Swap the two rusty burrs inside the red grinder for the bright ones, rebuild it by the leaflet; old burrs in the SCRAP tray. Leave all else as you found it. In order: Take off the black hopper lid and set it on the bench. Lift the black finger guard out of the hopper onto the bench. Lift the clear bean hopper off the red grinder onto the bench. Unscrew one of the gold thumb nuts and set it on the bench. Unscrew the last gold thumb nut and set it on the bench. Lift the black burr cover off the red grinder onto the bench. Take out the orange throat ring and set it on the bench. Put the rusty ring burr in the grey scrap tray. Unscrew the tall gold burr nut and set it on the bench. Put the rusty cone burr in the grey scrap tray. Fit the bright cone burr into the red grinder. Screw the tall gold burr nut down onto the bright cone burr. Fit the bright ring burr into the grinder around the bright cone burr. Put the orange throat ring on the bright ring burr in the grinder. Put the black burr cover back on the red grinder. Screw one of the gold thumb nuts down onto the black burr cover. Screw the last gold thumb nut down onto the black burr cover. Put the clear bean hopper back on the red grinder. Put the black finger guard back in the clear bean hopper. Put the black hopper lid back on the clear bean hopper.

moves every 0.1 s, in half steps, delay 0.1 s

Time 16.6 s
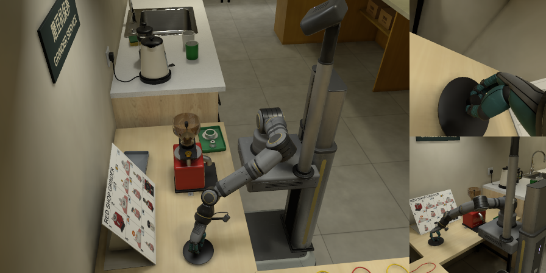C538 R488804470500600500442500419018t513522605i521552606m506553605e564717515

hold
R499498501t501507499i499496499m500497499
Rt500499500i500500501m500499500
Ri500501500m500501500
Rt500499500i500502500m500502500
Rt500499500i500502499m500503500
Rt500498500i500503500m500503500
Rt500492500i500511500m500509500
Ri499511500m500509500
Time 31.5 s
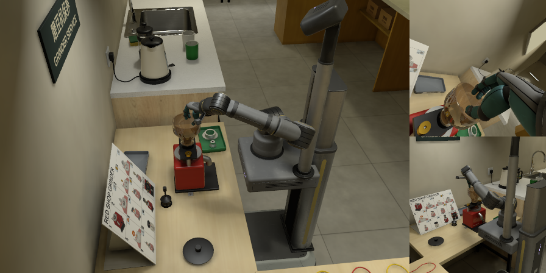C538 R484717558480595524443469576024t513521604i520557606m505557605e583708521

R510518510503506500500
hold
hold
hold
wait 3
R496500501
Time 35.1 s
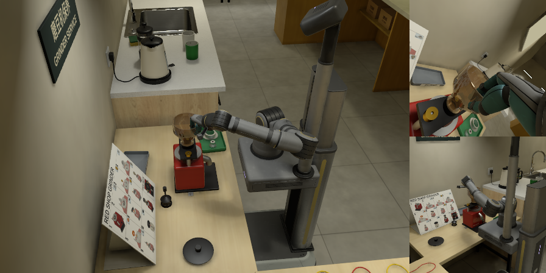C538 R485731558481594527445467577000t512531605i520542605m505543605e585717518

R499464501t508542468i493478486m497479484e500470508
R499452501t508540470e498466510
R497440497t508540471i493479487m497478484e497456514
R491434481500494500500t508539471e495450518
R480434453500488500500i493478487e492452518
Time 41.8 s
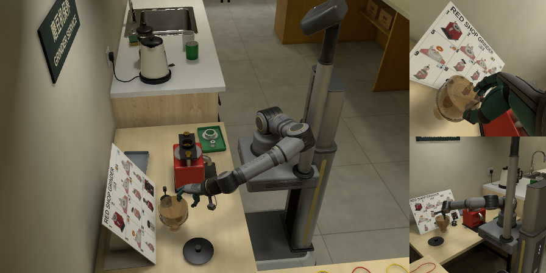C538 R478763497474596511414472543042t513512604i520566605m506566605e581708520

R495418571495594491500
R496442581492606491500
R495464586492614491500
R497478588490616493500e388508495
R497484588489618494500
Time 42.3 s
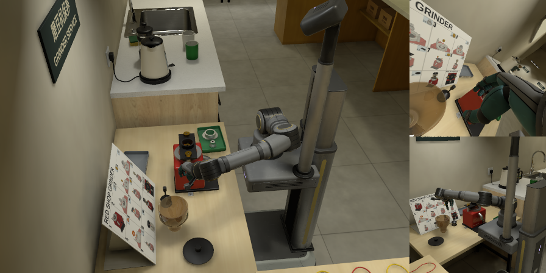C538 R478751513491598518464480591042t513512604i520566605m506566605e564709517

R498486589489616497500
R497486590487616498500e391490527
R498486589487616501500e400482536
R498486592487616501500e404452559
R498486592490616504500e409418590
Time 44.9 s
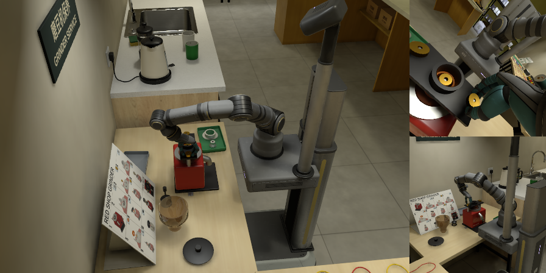C538 R478756553500600500600500507024t513520604i520556606m506557606e528693542

Rt501516496i499492498m499493497
Rt502521494i498490497m499490496
hold
Rt501521494i498488497m500489496
R500498500500494500500
R500498500500482500500t500514496i499492497m500492497
R499500501500468500500i499492497
R499500501500456500500
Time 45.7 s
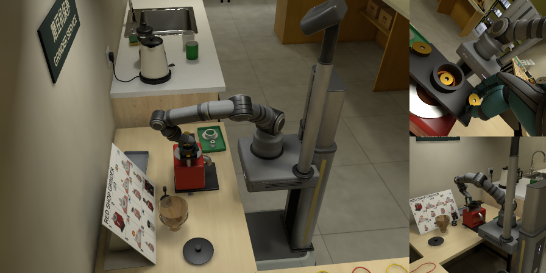C538 R478756553500600500599500514021t513522604i520556605m505556605e529693542

R499500501500446500500
R500498503500436500500e524486491
R500498503500424500500
R500498503500408500500
R500498503500390500500e561462498
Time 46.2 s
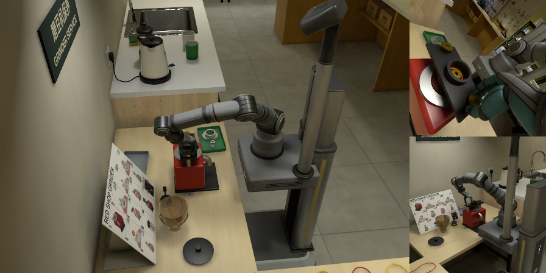C538 R478756553500600500582500558021t513522604i520556605m505555605e534690539

R497498503500370500500
R497498503500358500500e588436533
R497498503501350501500
R497498503501348501500e585424588
R497498503501346501500t501517495i499491498m500492497
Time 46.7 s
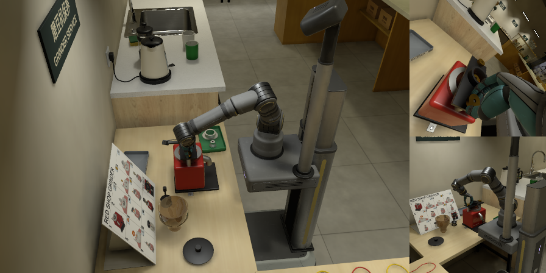C538 R478756553500600500497500600022t512521604i520555605m505555605e551678546

R497498503500348500500t501520494i499490498m500491497
R499498501500348500500t502523492i499490497m500491496
R497500500500348500500t502523493e505472711
R497500500500348500500
R497498500500348500500e500526700
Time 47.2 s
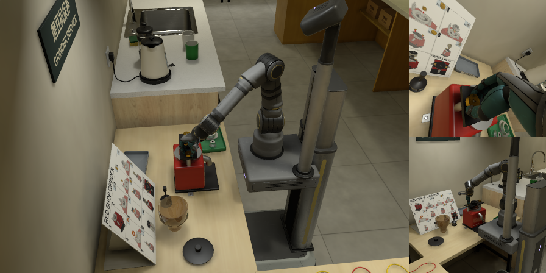C538 R478756553501600500410501543021t512521604i520555605m505554605e557668583

R497498500499348501500
R497496500499348501500
R497496500500348503500
R497498500500348503500
R497500500500346500500
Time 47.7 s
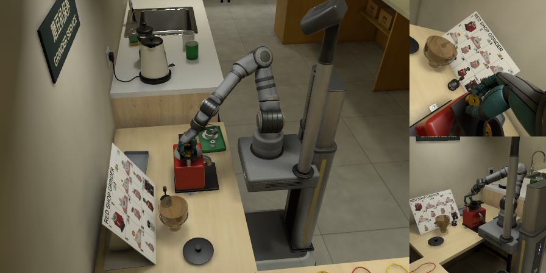C538 R478756553500600501419500441021t513522604i520555605m505555605e551688624

R499500501500346500500
R500500500499344499500e383664524
R500500500499344499500
R500500500499344499500e379588446
R501498501500346500500
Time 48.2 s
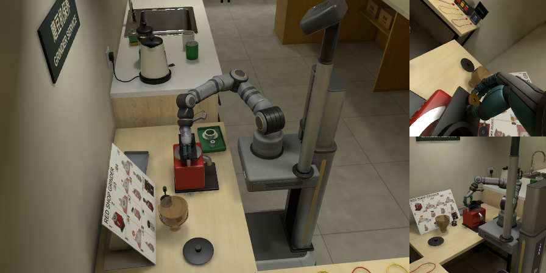C538 R478756553500600500515500401021t513522604i520556605m505555605e528720631

R501498501500346500500
R501498501501346499500e409492396
R500500503501346499500e429446388
R500498503503346500500t500521493i499488497e452412386
R500498503501346501500e473394386
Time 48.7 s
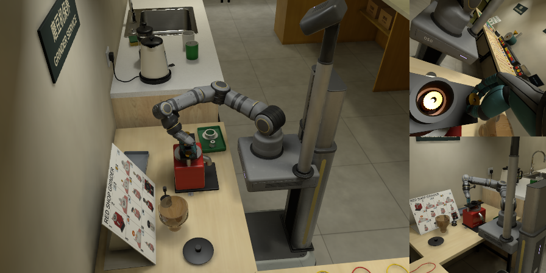C538 R478757553500600499595500468020t513522604i520555605m505554604e510717611

R498496504501358501500e492396395
R498496504503376500500e504418417
R498496504503410500500
R498496504501448499500e505472470
R498496504500478500500
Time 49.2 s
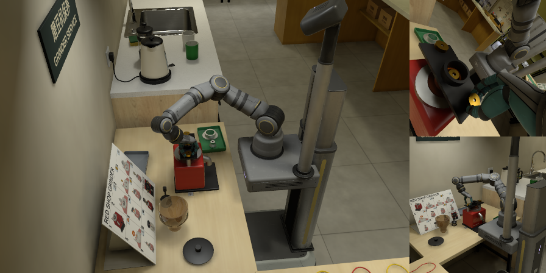C538 R478756553501600500589500546020t512522604i521555606m506555604e509703595

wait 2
R497496503501500501500
Rt503521493i497489496m499491498
hold
Rt503516495i498491497m500493498
R497496503501504501500t501506499i500497500m500498499
R499494501501514501500t500499500i501500500m501500499
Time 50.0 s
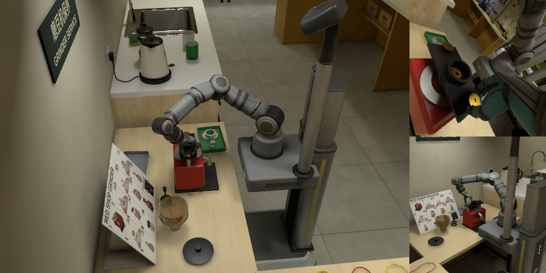C538 R478756553501600500587499549021t511522604i520555605m505555605e509702595

R499488501500552503500t500499500i501501500m500501499
R500482503500598503500t500498500i501501500m500501500
R498478504501632501500t500498500i500502500m500502500
R500478503500648500500t500495500i500506500m500505500
R499482501499650499500t501496500i499505500m500505500
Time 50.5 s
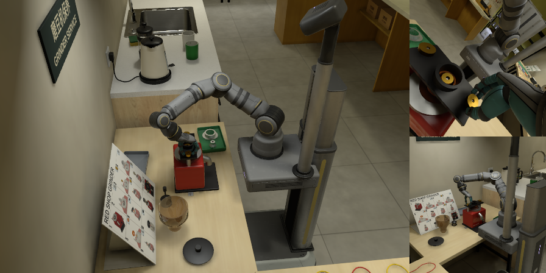C538 R478754553499600500600501497027t511519604i521558606m505558605e514699601

R500490500499652499500t501498500m500503500e577456574
R499494501499650499500
R500496500499650499500t501500500
R500496500500650500500
R500498500499652501500
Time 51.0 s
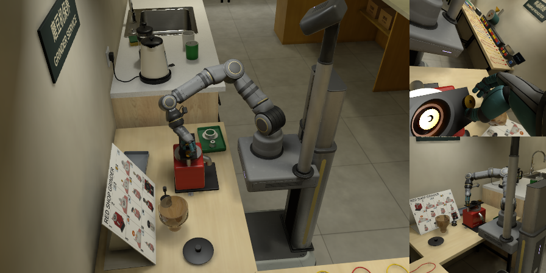C538 R478752553500600500546500411034t512516604i520562606m505562605e532687613

R499498501500652500500
R499500501499650501500
R499502501500644500500e619430411
R500506503500638500500e601450412
R500506503500620500500e574468423
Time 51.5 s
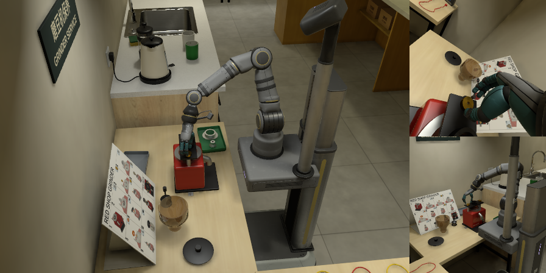C538 R478752553500600501444500417034t513516604i520562606m505562605e558671600

R500504503499600501500
R499500501499582501500e537486443
R500502500497574500500
R499500499499574499500
R499500499499578499500
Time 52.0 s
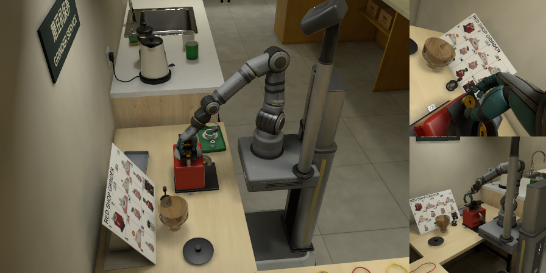C538 R478753553500600501405501470034t513516604i520562606m505562605e567668588

R496498501499582501500
R494496503500586503500
R494498503500604503500e462498462
R496500501501624501500
R497500500501642501500
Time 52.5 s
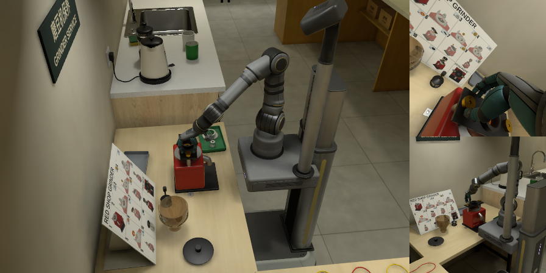C538 R478753554501600500405501531034t513516604i520562606m505562605e561668582

R499498501501650501500e465520339
R501496501501652501500
R501494499501650504500
R500494497500650503500e444568361
R499502499500648500500
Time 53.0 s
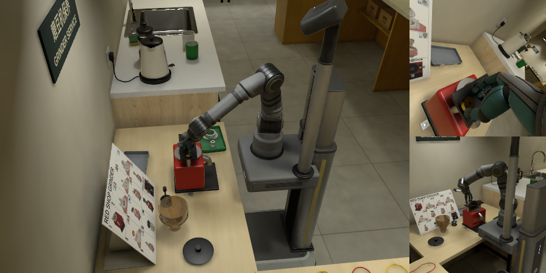C538 R478752554500600500481500598034t513516604i520562606m505562605e553675550

R500506500499648499500e408574430
R500508500499648499500
R503510500499650499500e407562485
R501514501499648499500e415550503
R500516503499632499500e432536514
